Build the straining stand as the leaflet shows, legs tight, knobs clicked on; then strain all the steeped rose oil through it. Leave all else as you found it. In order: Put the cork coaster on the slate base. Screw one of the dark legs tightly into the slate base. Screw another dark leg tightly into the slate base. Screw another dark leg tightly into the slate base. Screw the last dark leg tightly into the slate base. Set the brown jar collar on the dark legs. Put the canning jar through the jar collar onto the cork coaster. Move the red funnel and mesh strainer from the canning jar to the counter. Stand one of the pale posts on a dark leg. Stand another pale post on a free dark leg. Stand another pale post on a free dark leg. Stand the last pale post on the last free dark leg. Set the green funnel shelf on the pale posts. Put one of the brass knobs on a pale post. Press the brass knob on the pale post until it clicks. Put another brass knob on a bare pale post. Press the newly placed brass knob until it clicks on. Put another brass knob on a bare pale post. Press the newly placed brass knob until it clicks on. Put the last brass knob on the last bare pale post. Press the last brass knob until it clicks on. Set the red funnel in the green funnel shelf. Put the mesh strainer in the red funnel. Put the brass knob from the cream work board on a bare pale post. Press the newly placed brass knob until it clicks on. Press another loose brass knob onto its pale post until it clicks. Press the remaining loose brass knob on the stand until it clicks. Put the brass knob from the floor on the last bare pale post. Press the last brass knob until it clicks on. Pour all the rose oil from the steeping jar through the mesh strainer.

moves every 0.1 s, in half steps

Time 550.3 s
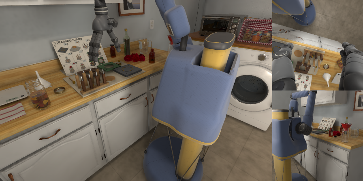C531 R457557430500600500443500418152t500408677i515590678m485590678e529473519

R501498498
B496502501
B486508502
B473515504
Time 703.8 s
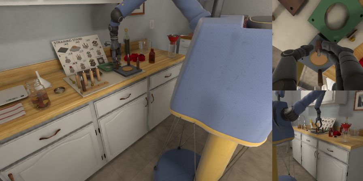C531 R452606535499600501510499599024t500476676i515523678m485523678e547461558

R502496497500462500500
hold
hold
Ri500499500
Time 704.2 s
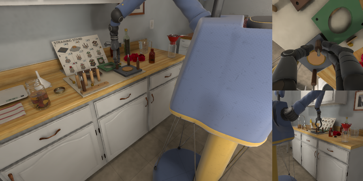C531 R452606536499600500501500600024t500476676i515523678m485523678e547460556

R501496496t500504500i500495500m500496500e497510508
R501496496502502501500e497518518
R501498496502504501500i500495500m500496500e498524523
R501498496500506500500t500504500i500495500m500495500e498524523
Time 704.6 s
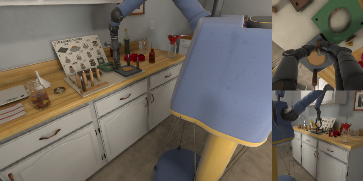C531 R452606535499600501503499600017t500480676i515519678m485519678e547462559

Ri500499500m500499500e496526522
R500496497500506500500t500499500e498526523
R501498498500514500500t500510496i500491496m500492497e499536532
R500498497500528500500t500520491i500482493m500483493e499550544
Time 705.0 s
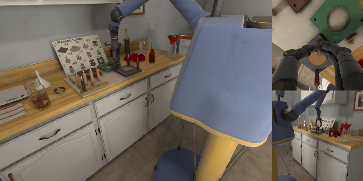C531 R452606535499600500511500599014t500481676i515518678m485518678e548466564

R500498497500558500500t500522489i500481492m500482492e498558549
R500498497500586500500t500519492i500484494m500485494
R498496499500602500500t500520491i500482493m500484494
R498496499500606500500t500524488i500479491m500481492
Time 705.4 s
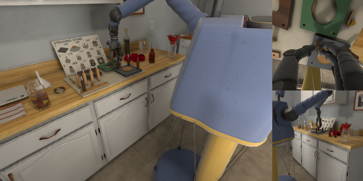C531 R451606535499600501567500575012t500482676i515517678m485516677e548476572

R501496498500606500500t500527486i500477490m500479491e496532522
R501496498500604500500
R501496498497604500500
R503496500497604500500e500532520
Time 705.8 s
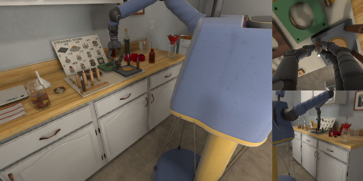C531 R451606536499600500600501509011t500482675i515516677m485516677e548483577

R503496500500602500500
R503496500500596500500e498512506
R504496498500594500500
R504496498500596500500e500516510
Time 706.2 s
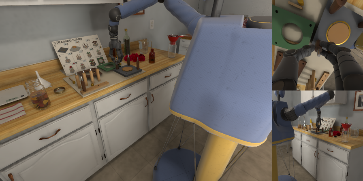C531 R451606536499600501582501442011t500482676i515516677m485516677e548486579

R504496498500598500500
R504496498500598500500
R504496498499600502500e501526516
R505496496499600502500
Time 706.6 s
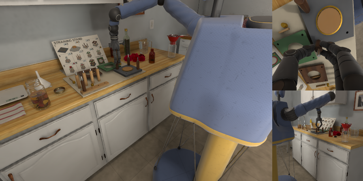C531 R451606537499600501524501403011t500482675i515516677m485516677e548490581

R504496495500598500500
R504496495500600500500e496526512
R504496495500600500500
R504496495499600502500e500522510
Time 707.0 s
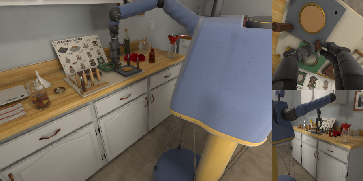C531 R452606537499600501454500411011t500482675i515516677m485516677e548495584

R504496495499598502500
R502496494500596500500e499510504
R502496494500586500500e498476489
R502496494500572500500e501454478
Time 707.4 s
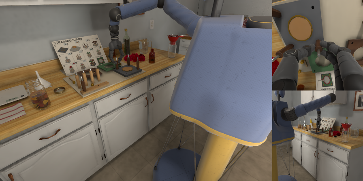C531 R452606536499600501410500457011t500482675i515516677m485516677e548495584

R502496494500558500500e502468484
R501496496500548500500t500525488i500480492m500481492e502484491
R501496496499538502500t500527486i500478491m500479491
R501496496499528502500
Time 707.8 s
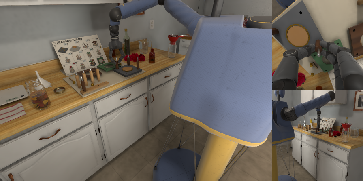C531 R452606536499600500401499488011t500483675i515516678m485516677e549490581

R501496496500516500500
Ri500478490
hold
hold
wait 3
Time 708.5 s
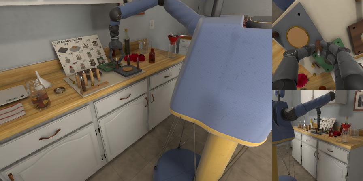C531 R452606536499600500400499493011t500483675i515516678m485516677e549491582

R500496497500514500500e498500499
R501496496500524500500
R501496496500520500500
hold
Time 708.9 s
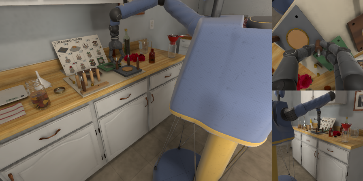C531 R452606536499600500400499503011t500483675i515516678m485516677e549491582

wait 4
Rt500514494i500489496m500489496
Rt500501500i500499500m500499500
Rt500499500i500501500m500501500
R500496497t500497500i500503500m500503500
Rt500497499i500504499m500503499
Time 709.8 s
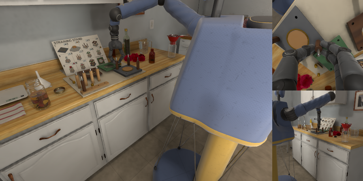C531 R452606536499600500400499504016t500480676i515518678m485519678e549491582

Rt500492500i500510500m500508500
Rt500490500i500512500m500510500
Rt500493501i500508501m500508501
Ri500503500
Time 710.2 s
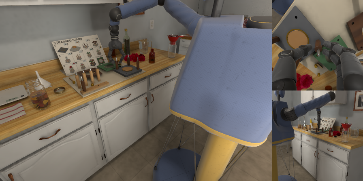C531 R452606536499600500400499504036t500470676i515529678m485528678e549491582

Rm500501500
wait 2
R502478497
R501460496e508466486
R501448496500498500500e512446474
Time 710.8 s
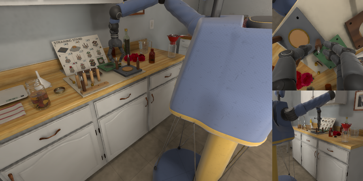C531 R452601536499600500400499504036t500470676i515528678m485528678e550488581

R500446493500490500500e510450473
R496440482502470501500e506458475
R487436468502448501500e496458469
R475440441500426500500e478456456
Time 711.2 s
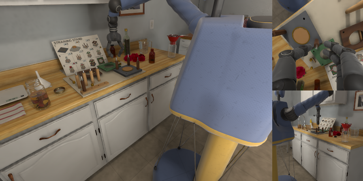C531 R451589532499600501403499478036t500470676i515528678m485528678e551477574

R463450420500414500500e463458442
R455462403500408500500e451462435
R451472395499408502500e443480439
R447482390499408502500e436490439
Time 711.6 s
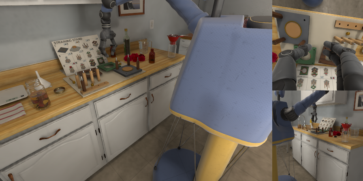C531 R441582511499600499437498422036t500470676i515528678m485528678e542468561

R446490389499408502500e433488429
R443494387499408502500e431482418
R441496385499408502500e432484411
R441500385499408502500e432488404
